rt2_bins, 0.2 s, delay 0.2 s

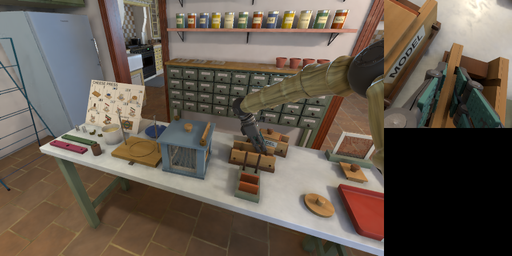R 858 -250 69, -11 -51 -86, -98 22 0, 15. Base. Camera 139 9 581, 86 10 -51, 11 -99 0

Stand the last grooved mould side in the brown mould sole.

0 128 128 128 128 128 128 183 128 128 128
